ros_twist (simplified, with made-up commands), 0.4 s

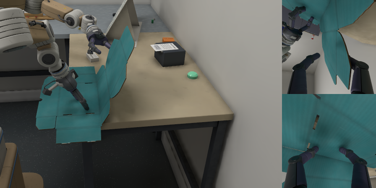R 469 -57 18, 39 17 -90, -40 91 0, 56, tips 0 -37 146, 0 36 146. L 574 107 135, 24 -96 -17, 88 29 -38, 50, tips 0 34 146, 0 -33 147. Base. Camera 479 -1021 636, 18 84 -52, 98 -18 5

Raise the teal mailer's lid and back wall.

right_twist: {linear: {x: 0.000, y: 0.001, z: 0.001}, angular: {x: 0.00, y: 0.00, z: 0.00}}
right_gripper: {position: 0.053}
right_thumb: {thumb_x: 0.000, thumb_y: 0.008, thumb_z: 0.001}
right_index: {index_x: 0.000, index_y: -0.002, index_z: 0.000}
left_twist: {linear: {x: -0.138, y: 0.013, z: 0.006}, angular: {x: 0.73, y: -0.92, z: -0.45}}
left_gripper: {position: 0.047}
left_thumb: {thumb_x: 0.000, thumb_y: 0.000, thumb_z: 0.000}
left_index: {index_x: 0.000, index_y: 0.000, index_z: 0.000}
cmd_vel: {linear: {x: 0.000, y: 0.000}, angular: {z: 0.000}}
